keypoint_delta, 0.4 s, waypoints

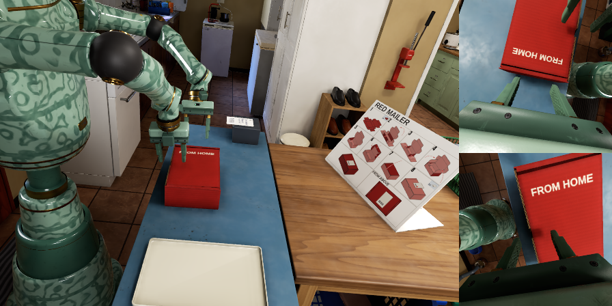R -119 526 851, 8 99 14, 100 -9 3, 60. L -58 522 1012, 6 89 -45, -100 4 -3, 62. Base. Camera 628, 6 50 87, 99 -12 0

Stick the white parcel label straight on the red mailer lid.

R559466425529492524452501522 L462485574638511542584453550 B500500500
